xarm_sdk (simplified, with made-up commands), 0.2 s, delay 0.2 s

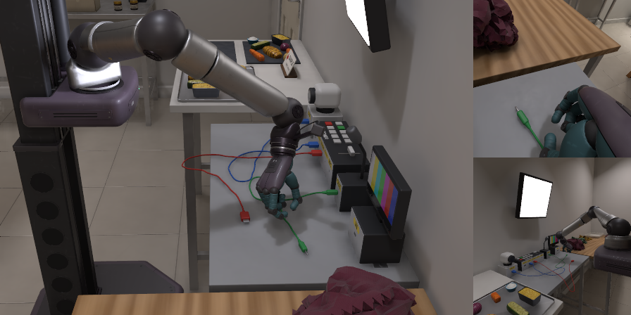R 542 -330 856, 35 -22 -91, -72 -69 -11, 7, tips 18 32 106, 18 63 108, 6 44 74, -10 40 66, -21 39 60. Base. Camera 371 -1280 1518, 4 88 -47, 100 -4 1
arm.set_servo_cartesian([542.3, -330.2, 856.4, -173.3, -23.3, -49.0])
arm.set_gripper_position(60)
arm.move_thumb(17.6, 31.6, 106.1)
arm.move_index(17.9, 63.0, 107.9)
arm.move_middle(6.3, 43.7, 74.2)
arm.move_ring(-9.6, 40.1, 65.7)
arm.move_little(-21.5, 39.1, 59.5)
base.move(0.0, 0.0, 0.0)

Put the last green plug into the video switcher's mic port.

arm.set_servo_cartesian([545.6, -362.0, 834.1, -179.7, -28.8, -68.5])
arm.set_gripper_position(66)
arm.move_thumb(17.7, 31.9, 106.7)
arm.move_index(17.8, 63.0, 107.9)
arm.move_middle(6.3, 43.8, 74.2)
arm.move_ring(-9.6, 40.0, 65.6)
arm.move_little(-21.0, 39.0, 59.3)
base.move(0.1, 0.0, 0.0)
